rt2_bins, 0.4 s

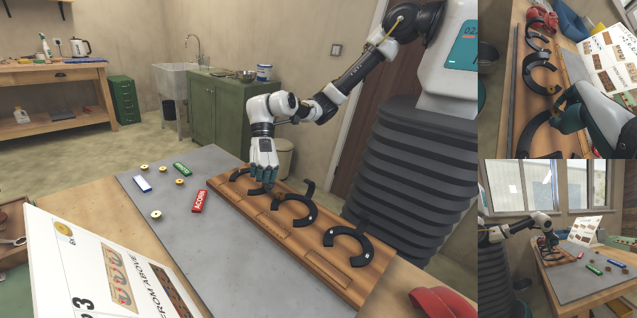R 453 -294 55, 0 0 -100, 63 78 0, 10, tips 14 29 125, 17 62 126, 7 45 70, -10 41 61, -22 41 56. Base. Camera 910 15 447, -64 -59 -50, -70 71 5

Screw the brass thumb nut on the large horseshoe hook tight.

0 128 128 128 128 128 128 214 122 115 130 129 139 130 128 128 128 128 128 128 128 128 128 128 128 128
